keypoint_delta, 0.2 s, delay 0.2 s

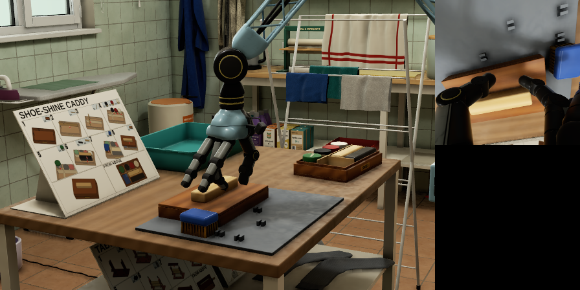R 29 445 1597, 1 100 0, -73 1 -68, 41, tips 0 -33 176, 30 125 157, 0 31 178, -30 124 157. Base. Camera 1408, 0 22 98, 100 2 0

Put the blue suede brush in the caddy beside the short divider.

R431502408486500505509499497t500501500i500500500m500500500r500500500 B500500500
